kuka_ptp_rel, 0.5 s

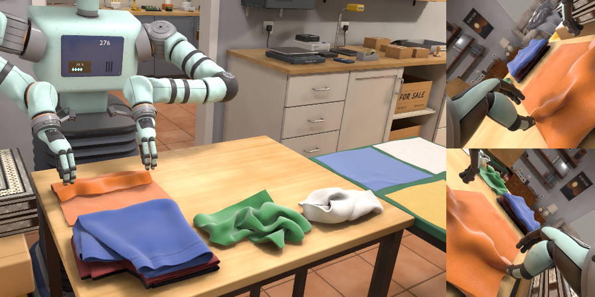R joints 106 66 -116 125 40 -61 127, 512 -140 861, 14 2 -99, 98 12 14, 37, tips 13 15 105, 18 64 106, 3 64 105. L joints 73 37 -67 115 60 -108 115, 512 59 863, 15 -1 -99, -98 11 -16, 36, tips 12 -15 104, 18 -64 105, 4 -64 105. Torso joints 192. Base. Camera 1452 -301 1311, -79 49 -37, 51 86 6

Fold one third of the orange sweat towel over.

R: PTP_REL {A1 5.82, A2 -4.01, A3 -1.86, A4 -12.77, A5 14.94, A6 12.27, A7 -16.12}
L: PTP_REL {A1 5.33, A2 -1.20, A3 2.59, A4 -12.69, A5 7.86, A6 6.75, A7 -10.83}
L: GRIP(36.5)
